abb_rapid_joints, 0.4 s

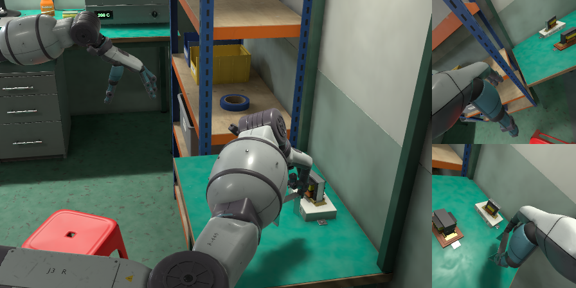R joints 124 33 -79 89 63 -73 43, 898 -52 144, 0 -1 -100, 97 25 0, 40, tips 22 17 153, 22 100 155, 9 55 79. L joints 95 93 -44 113 84 -69 22, 637 547 205, 0 1 -100, -100 1 0, 119, tips 22 14 152, 30 -130 154, 6 -130 154. Torso joints 292. Camera 356 -954 841, 32 82 -47, 94 -35 2
T_ROB_R: MoveAbsJ [123.7,32.7,-79.1,89.2,63.0,-72.6,43.0], vmax, fine, tool0;
T_ROB_R: g_MoveTo 40.3;
T_ROB_R: Set_thumb [21.6,16.6,153.2];
T_ROB_R: Set_index [22.5,99.6,154.7];
T_ROB_R: Set_middle [8.7,55.1,79.3];
T_ROB_L: MoveAbsJ [94.6,93.2,-44.0,113.0,84.0,-68.5,21.6], vmax, fine, tool0;
T_ROB_L: g_MoveTo 119.0;
T_ROB_L: Set_thumb [21.5,13.7,151.9];
T_ROB_L: Set_index [29.9,-129.6,153.6];
T_ROB_L: Set_middle [5.8,-130.1,154.5];
Set_torso [292.3];

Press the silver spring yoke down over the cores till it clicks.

T_ROB_R: MoveAbsJ [122.9,30.2,-76.5,86.6,71.4,-68.4,24.7], vmax, fine, tool0;
T_ROB_R: g_MoveTo 25.0;
T_ROB_R: Set_thumb [24.6,54.4,145.1];
T_ROB_R: Set_index [26.9,61.8,146.6];
T_ROB_R: Set_middle [8.7,55.1,79.2];
T_ROB_L: MoveAbsJ [94.5,93.2,-44.0,113.0,84.0,-68.5,21.6], vmax, fine, tool0;
